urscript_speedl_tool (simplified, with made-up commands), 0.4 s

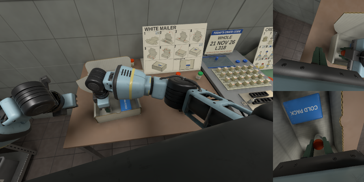R -152 526 303, 0 100 0, 23 0 -97, 28. L -287 436 258, -9 90 43, 97 -2 24, 0. Base. Head -15 52. Camera 1369, 0 79 62, 100 0 0

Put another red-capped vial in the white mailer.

right: speedl(in_tool([-0.001, 0.000, 0.001, 0.00, 0.00, 0.00]), a=5)
right: rq_move(154)
left: speedl(in_tool([0.000, 0.000, 0.000, 0.00, 0.00, 0.00]), a=5)
left: rq_move(243)
set_base([0.000, 0.000, 0.000])
set_head([0.00, 0.00])
